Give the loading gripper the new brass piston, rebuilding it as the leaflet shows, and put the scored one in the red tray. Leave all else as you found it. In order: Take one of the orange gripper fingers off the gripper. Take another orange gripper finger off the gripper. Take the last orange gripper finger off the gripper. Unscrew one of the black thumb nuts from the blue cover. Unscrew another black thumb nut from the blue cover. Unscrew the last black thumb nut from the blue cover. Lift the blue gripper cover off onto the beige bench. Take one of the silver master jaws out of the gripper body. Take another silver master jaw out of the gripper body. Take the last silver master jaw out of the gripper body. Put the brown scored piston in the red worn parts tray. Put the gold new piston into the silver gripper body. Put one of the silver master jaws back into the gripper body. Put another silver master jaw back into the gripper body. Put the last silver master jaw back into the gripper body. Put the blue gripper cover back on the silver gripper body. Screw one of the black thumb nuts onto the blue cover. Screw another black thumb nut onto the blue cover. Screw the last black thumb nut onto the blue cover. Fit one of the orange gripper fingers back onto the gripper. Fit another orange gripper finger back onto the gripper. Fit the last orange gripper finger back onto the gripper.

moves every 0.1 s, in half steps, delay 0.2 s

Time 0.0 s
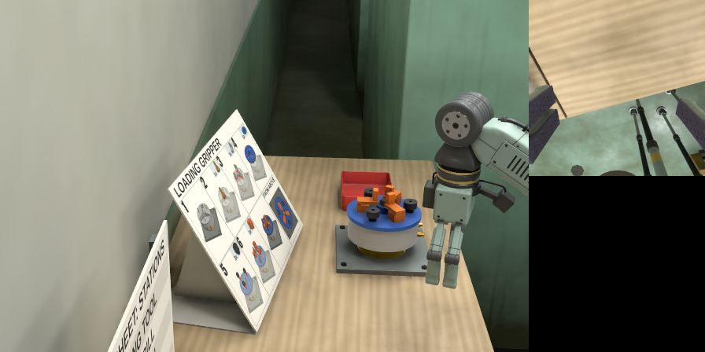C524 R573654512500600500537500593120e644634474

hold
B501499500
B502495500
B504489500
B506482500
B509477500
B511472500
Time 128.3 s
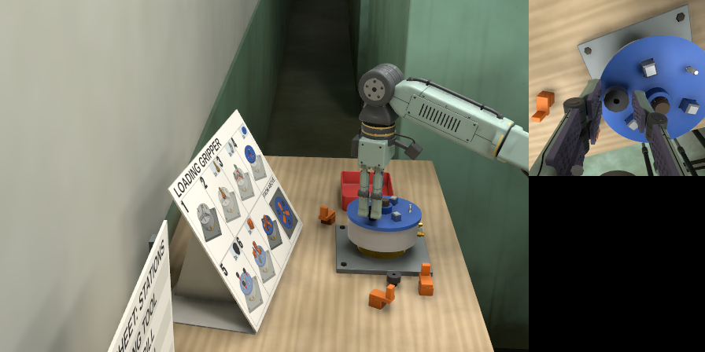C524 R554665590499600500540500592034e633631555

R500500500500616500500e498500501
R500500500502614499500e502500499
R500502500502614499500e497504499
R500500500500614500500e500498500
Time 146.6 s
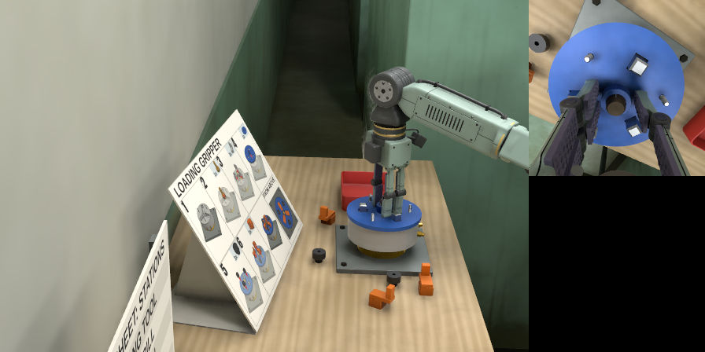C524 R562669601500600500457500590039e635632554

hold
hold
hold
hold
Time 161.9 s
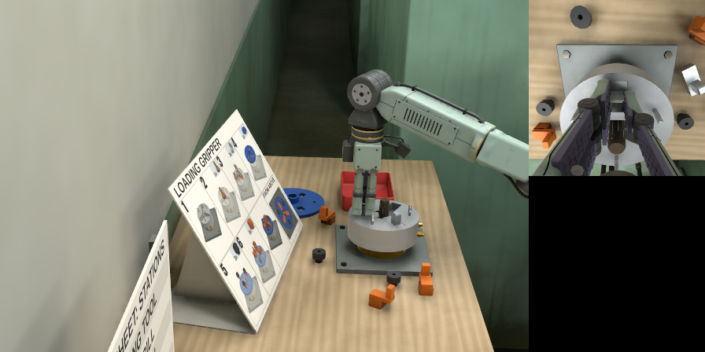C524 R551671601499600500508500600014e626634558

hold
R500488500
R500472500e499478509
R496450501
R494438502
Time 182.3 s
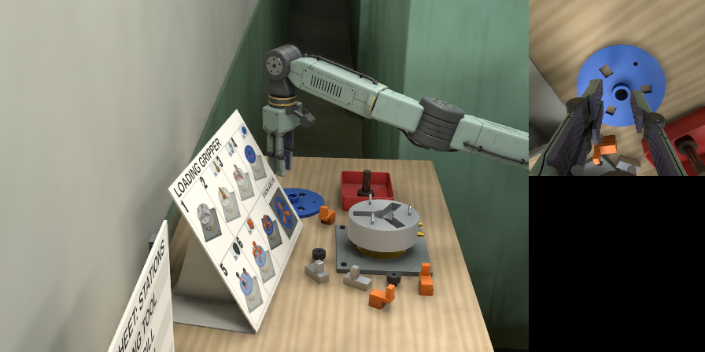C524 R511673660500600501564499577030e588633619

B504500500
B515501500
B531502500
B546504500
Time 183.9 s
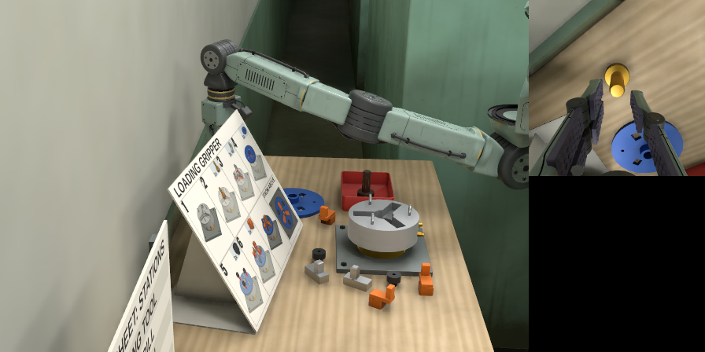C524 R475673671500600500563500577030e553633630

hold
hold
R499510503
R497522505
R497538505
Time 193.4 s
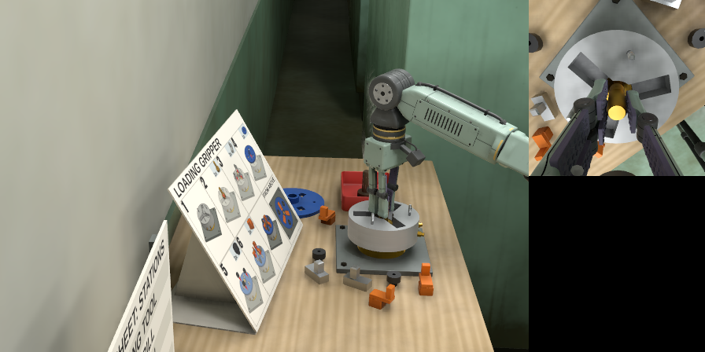C524 R561670601500600501577500564020e634634553

hold
R500486500
R497470499
R488450489500502500500
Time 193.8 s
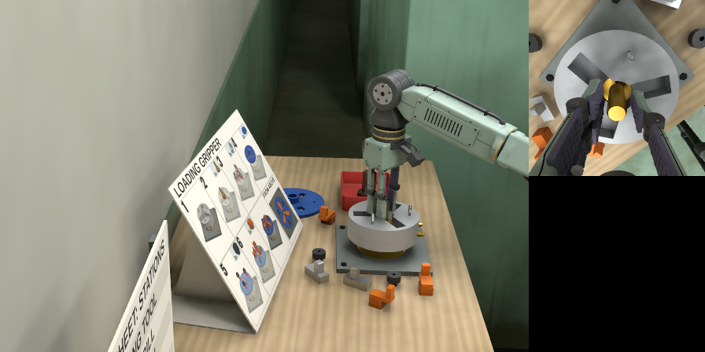C524 R561670601500600501577500564030e634634553

R472444477500504500493
R446462456500506500500e473484521
R424490438498506501500e462494525
R413514429498508501500e455508525
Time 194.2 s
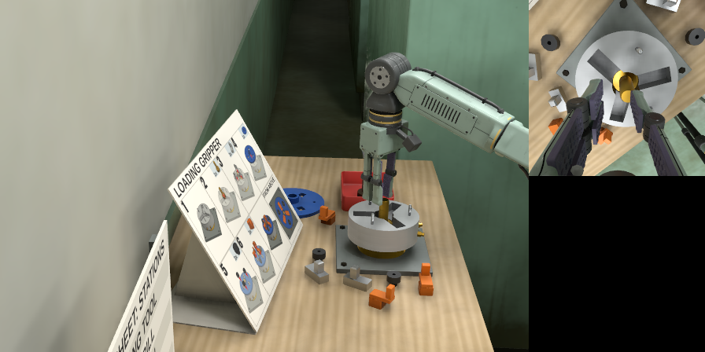C524 R559661598500600501578500563030e632631556

R413528431498508501500e452516526
R418542434498508501500e452522526
R424554438499508503500e453528523
R433570446499508503500e459538517
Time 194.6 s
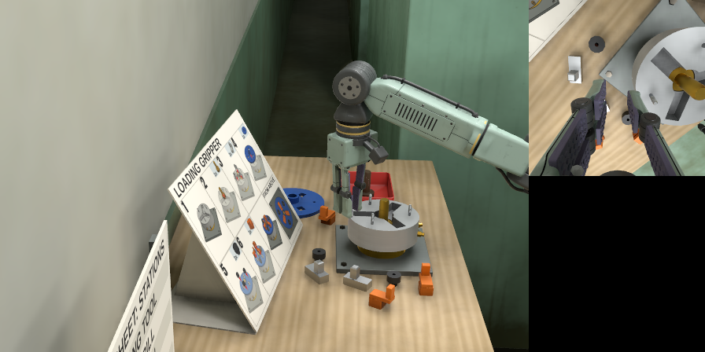C524 R540663584501600501581499558023e623632561

R449576459499508503500e471538509
R471566476e485532500
R486548488e496524495
R495522497499502503500e503510495
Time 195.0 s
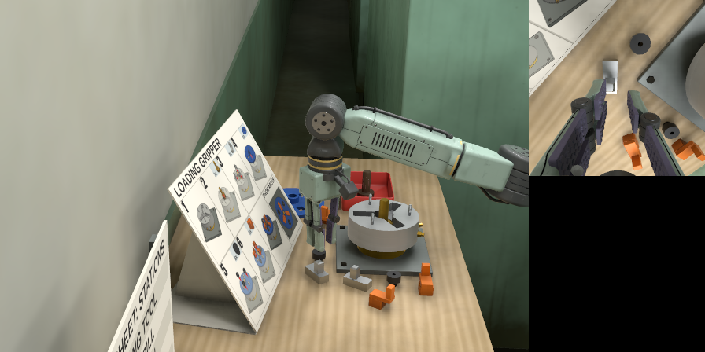C524 R528677574500600501584499554023e614639565

R499510498
hold
hold
R500508500
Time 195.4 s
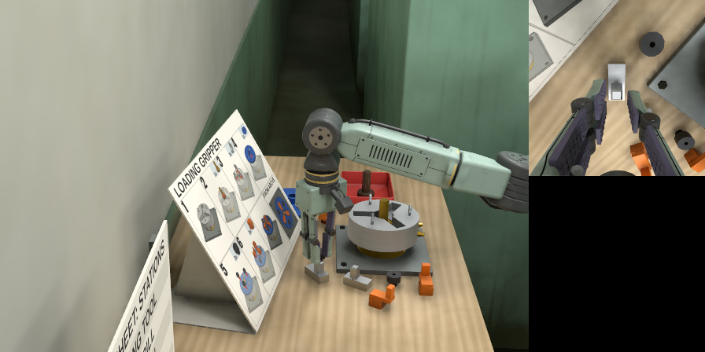C524 R527681573500600501585500553023e614642565

R498518501
R498528501
R501530502
R500526500
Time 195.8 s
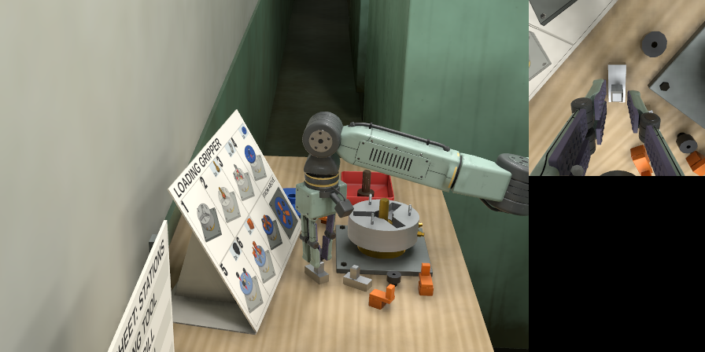C524 R527683573500600501585500553023e614643564

R500518500
R500508500
hold
hold
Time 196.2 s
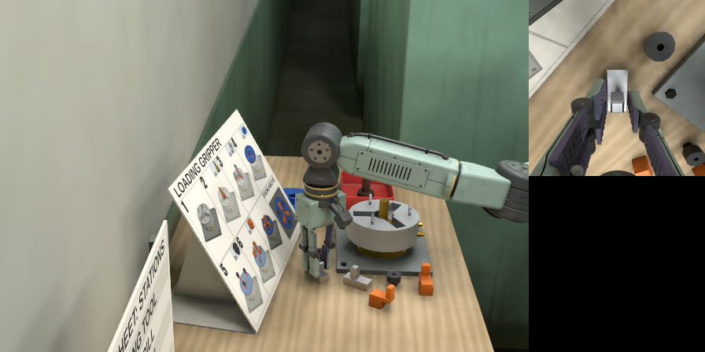C524 R527688573500600501585500553023e614646563

R500500500500500500484
hold
hold
hold
hold
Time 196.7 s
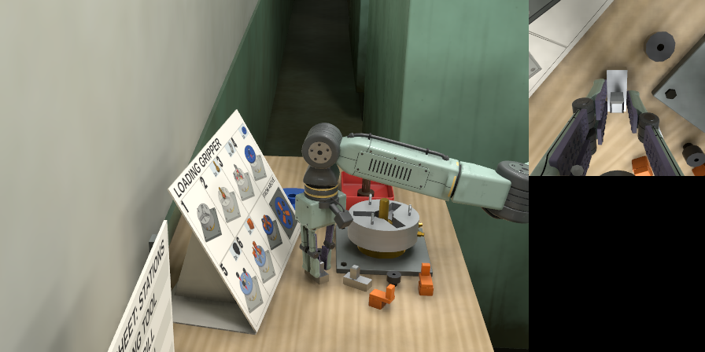C524 R527688573500600501585500553022e615646563

hold
hold
hold
hold
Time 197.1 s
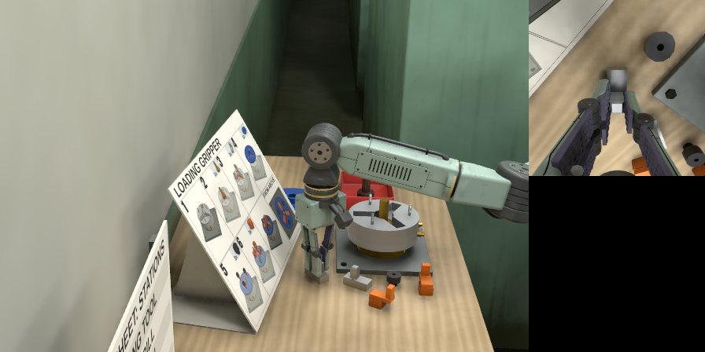C524 R527688573500600501585500553014e615646563

hold
R500486500
R502468499
R508436504500502500500e501466508
R518412509500504500500e507450508
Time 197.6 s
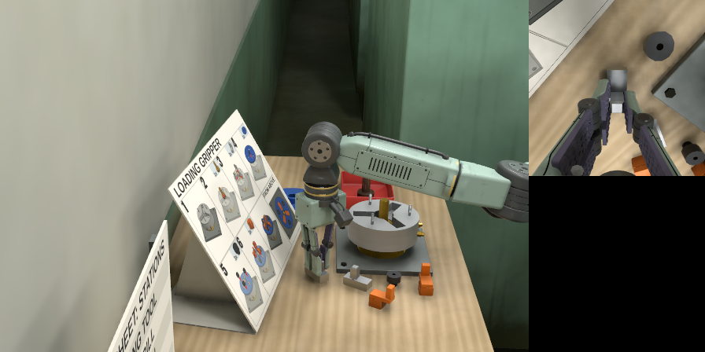C524 R527687573500600501585500553013e615645563

R536400516500506500500e521446500
R555406522500506500500e534454489
R574418529500506500500e549464476
R587432535499506498500e558470471
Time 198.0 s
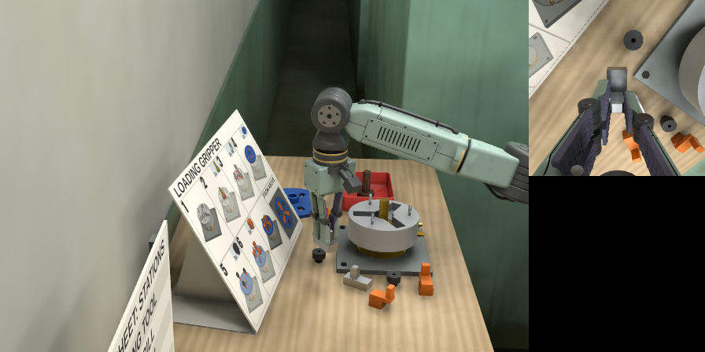C524 R532669575499600500586501550013e616637564

R599448540501506497500e565474467
R604464543501506497500e567484466
R604480543501506497500e576478470
R597498541501506497500e578472475
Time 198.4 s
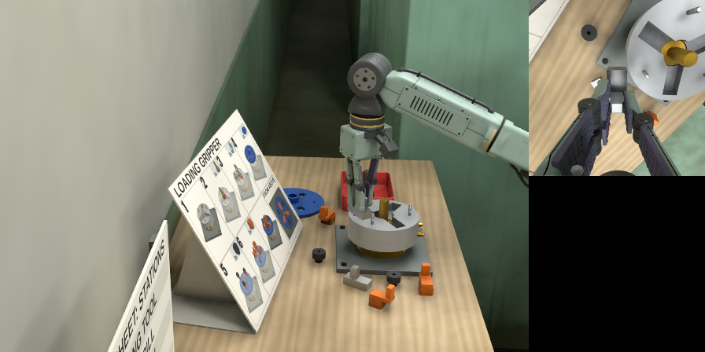C524 R547657582499600499588501547013e628630558

R562524529e553490481
R529544518e524514484
R505550509e505524488
R500542506e501520491
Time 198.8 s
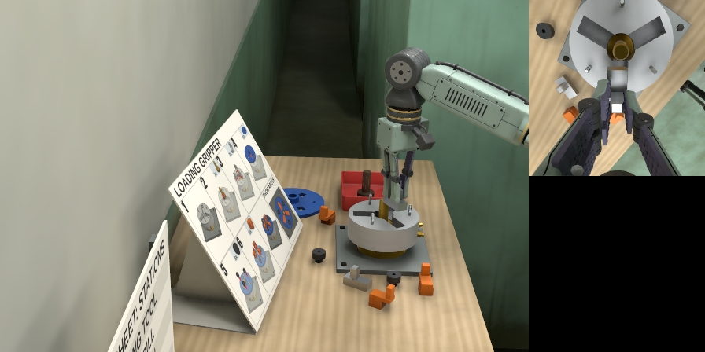C524 R566658590499600499590501544013e643626553

R499522503e501510496
hold
R500498500
hold
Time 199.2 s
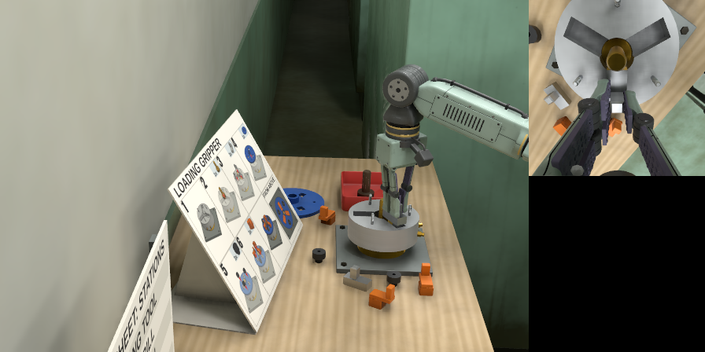C524 R566665591500600500590500544013e643630551

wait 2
R500502500
R500504500
R500506500
R500508500
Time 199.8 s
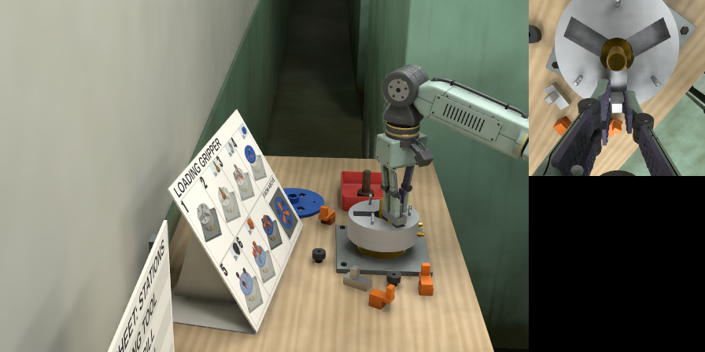C524 R566665591500600500590500544013e643630551

R500510500
R500510500
hold
hold
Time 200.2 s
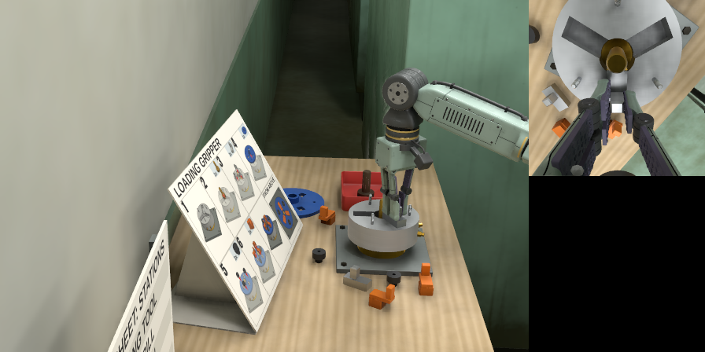C524 R566667591500600500590500544013e643631551

hold
R500504500
R500508500
R500510500
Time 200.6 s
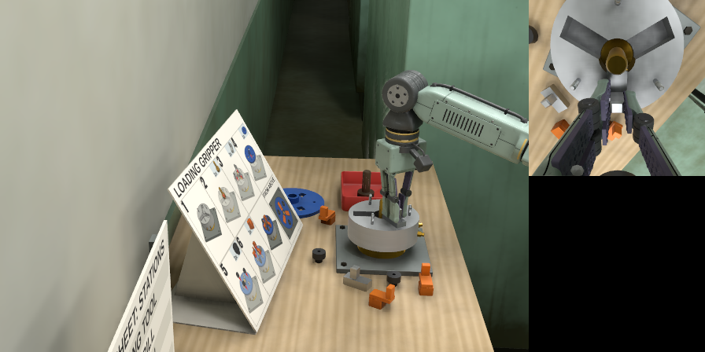C524 R566668591500600500590500544013e643632550

R500508500
R500508500
R500508500500502500514
R500506500500502500509
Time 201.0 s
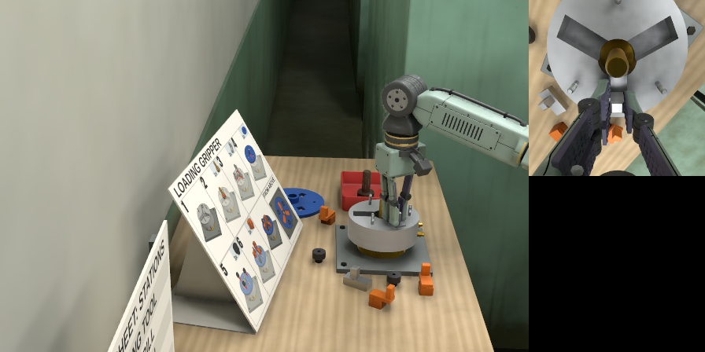C524 R566670591500600500590500544013e643633550

hold
hold
R500500500
hold
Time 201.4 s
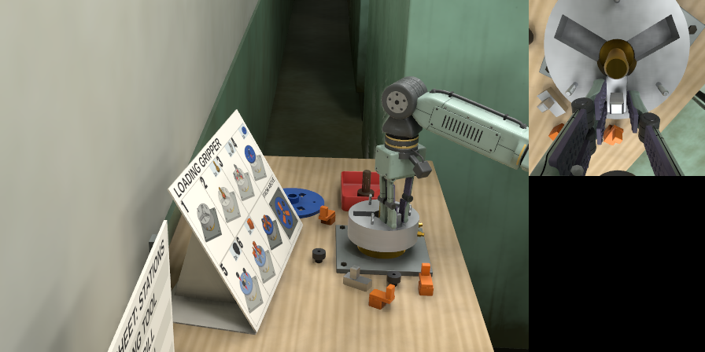C524 R566671591500600500590500543023e643633550

hold
R500486500
R497470497500498500500e501478508
R484452484500490500500
R468448466500480500500
R447470445500472500500
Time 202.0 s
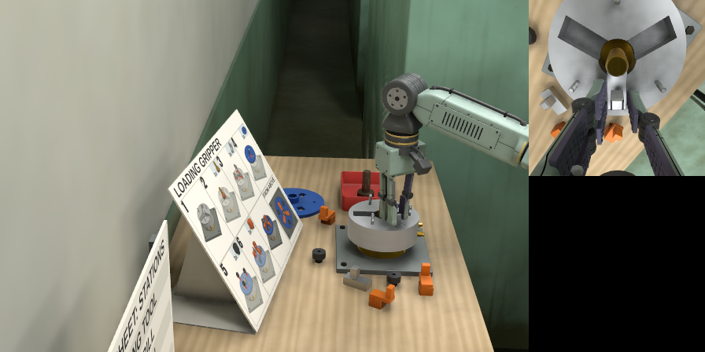C524 R566669591500600500590500543023e643632550

R432500429500466500500e466496517
R426530425500462500500e462508514
R434550431498462501500e465520509
R447572445498464501500e473530502
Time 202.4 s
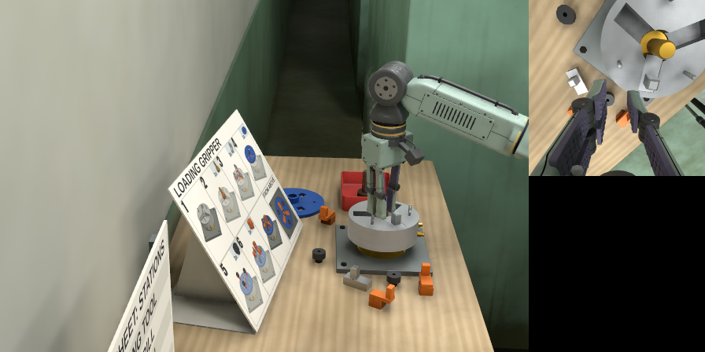C524 R556662580500600501581499559023e638628554

R463582463499466503500
R479570479499474503500
R491548492499484503500
R497524499499492503500
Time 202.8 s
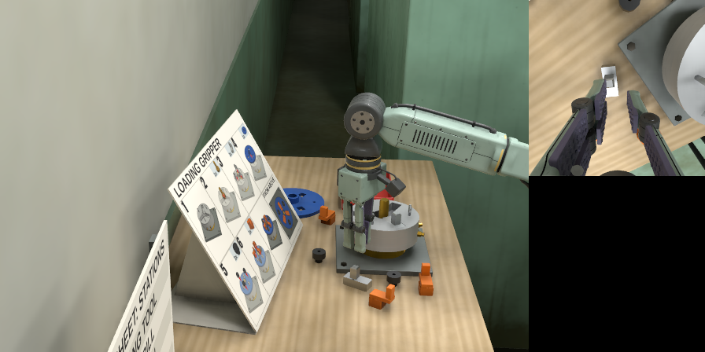C524 R545675569501600501563499578023e631634555

hold
hold
hold
R500508500
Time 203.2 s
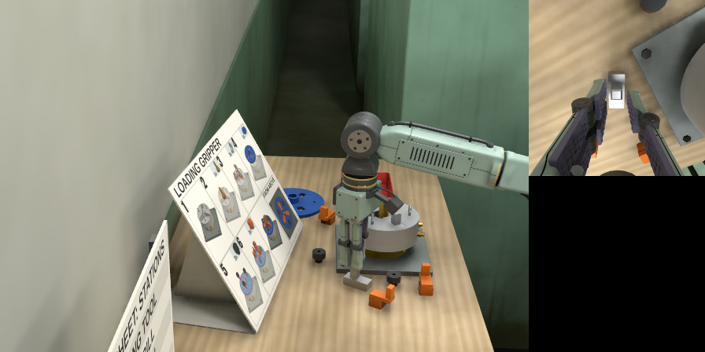C524 R544681568499600500557500582023e631637554

R500518500
R500528500
R500530500
R500526500
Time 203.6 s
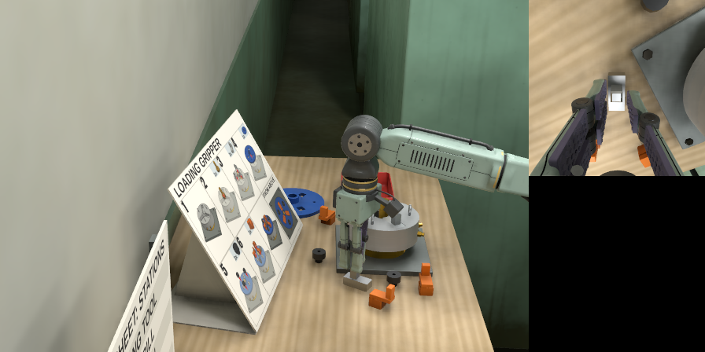C524 R544683568499600500557500582023e632638553

R500518500
R500510500
hold
hold
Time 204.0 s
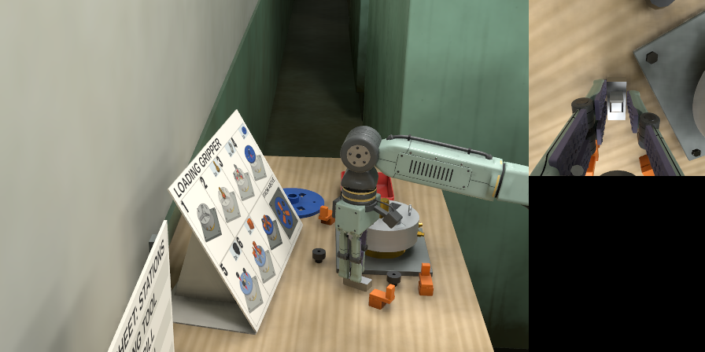C524 R544688568499600500557500582023e632641553

R500500500500500500484
hold
hold
hold
hold
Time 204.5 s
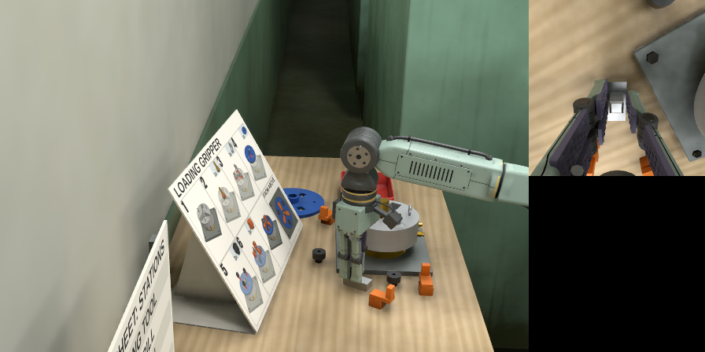C524 R544688568499600500557500582017e632641552

hold
hold
hold
hold
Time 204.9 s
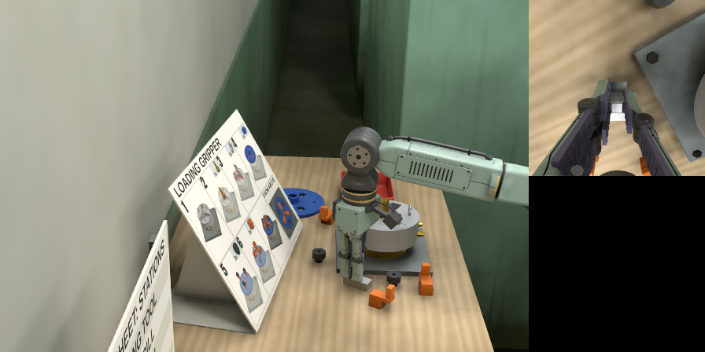C524 R544688568499600500557500582014e632641552

hold
R500486500500498500500e501484504
R501470502
R501442504500490500500
R501420510500480500500
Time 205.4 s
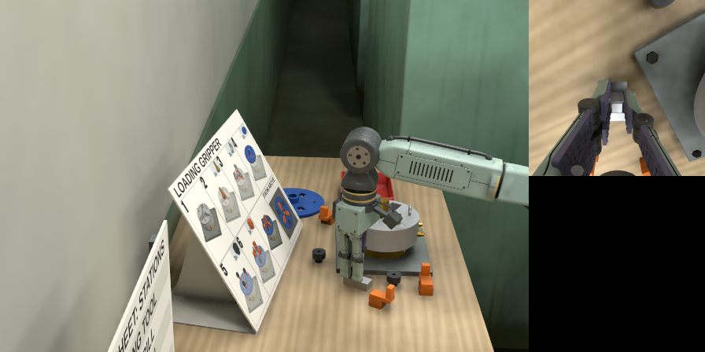C524 R544688568499600500556500583013e632640553

R503406522499472498500e491450524
R506400538500470500500e492442528
R509408556500470500500e492448528
R512420572500470500500e488466523
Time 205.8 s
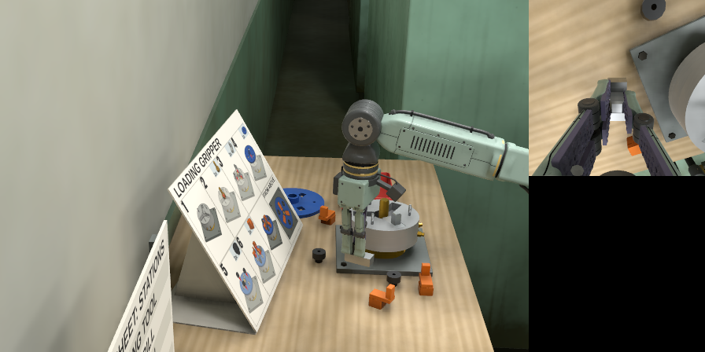C524 R544676569499600500548500588013e631633556

R514442586499470498500e481486519
R516462596500470500500e478494517
R516486596500472500500
R514508586500474500500
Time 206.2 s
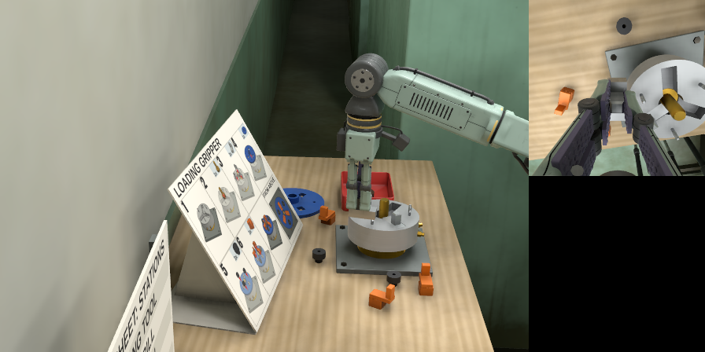C524 R547657584499600500525500597013e629625560

R511532553502484499500
R509548520502492499500
R506548500502498499500e508518485
R506538498
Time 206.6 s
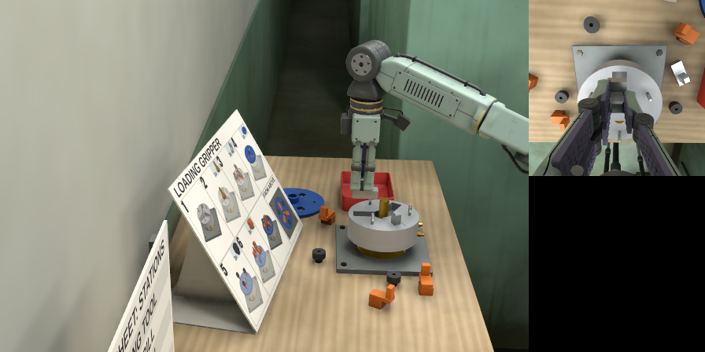C524 R549656600499600499509501600013e626625563

R504518499
hold
hold
hold
